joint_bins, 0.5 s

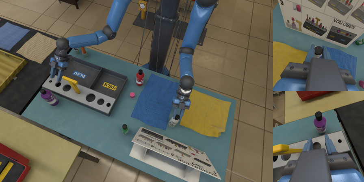R joints 32 23 87 21 -69 -27, 652 -489 1001, 72 -6 -69, -10 -100 -1, 44. L joints 10 4 110 0 -72 0, 587 306 969, 65 12 -75, 18 -98 -1, 27. Torso joints 737. Base. Camera 972 182 1911, -43 -16 -89, -38 92 2

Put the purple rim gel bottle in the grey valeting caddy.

121 155 93 112 128 141 168 128 128 128 128 128 128 0 128 128 128 128
